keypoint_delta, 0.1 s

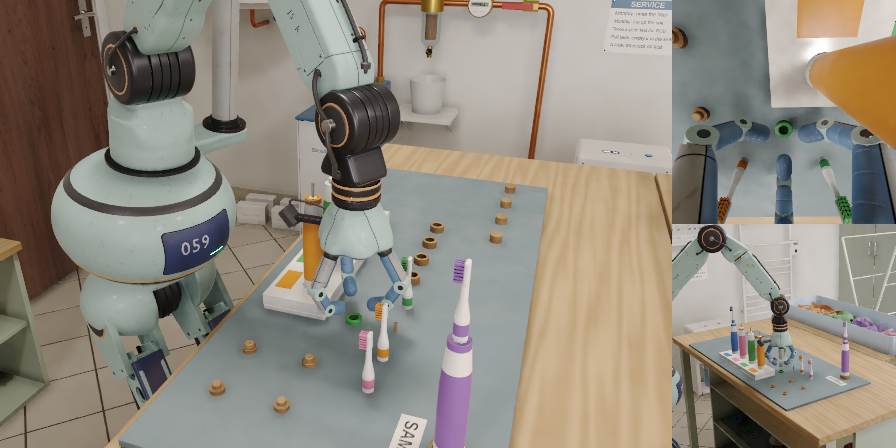R 23 450 692, 0 100 0, 78 0 63, 35, tips 0 -25 133, 22 13 132, -22 13 132. Base. Camera 486, 0 43 90, 100 0 0

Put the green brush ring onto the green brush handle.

R500502500504499502497499496t500500500i500500500m500500500
